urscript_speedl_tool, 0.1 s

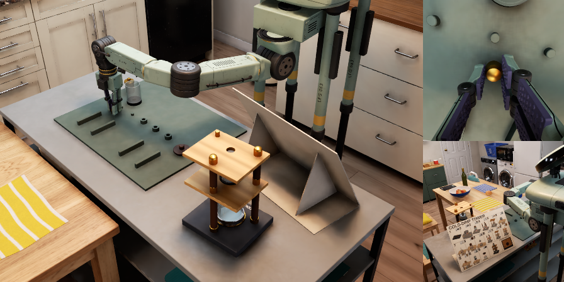R -378 994 1604, 0 100 0, 85 0 -52, 20. Base. Camera 1828, -1 58 81, 100 1 0

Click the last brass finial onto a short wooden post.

speedl(in_tool([-0.018, 0.026, -0.085, 0.01, -0.01, -0.09]), a=5)
rq_move(233)
set_base([0.000, 0.000, 0.00])
